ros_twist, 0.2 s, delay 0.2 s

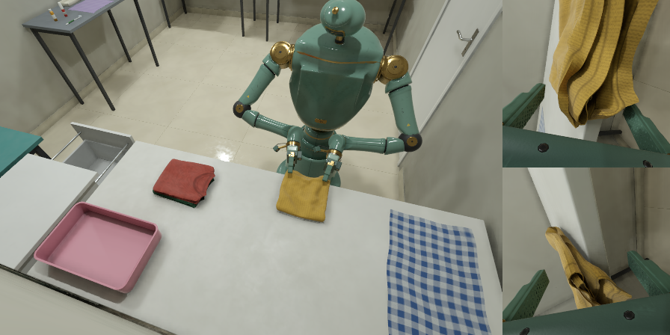R 505 -74 7, 93 16 -34, -35 1 -94, 104. L 504 78 6, 93 -13 -34, -35 0 -94, 104. Base. Camera 1237 15 964, -58 -22 -78, -32 95 -3

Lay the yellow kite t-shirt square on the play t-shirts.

right_twist: {linear: {x: -0.005, y: 0.000, z: 0.035}, angular: {x: -0.01, y: -0.12, z: 0.00}}
right_gripper: {position: 0.081}
left_twist: {linear: {x: -0.002, y: 0.000, z: 0.030}, angular: {x: 0.00, y: -0.12, z: 0.00}}
left_gripper: {position: 0.081}
cmd_vel: {linear: {x: 0.000, y: 0.000}, angular: {z: 0.00}}
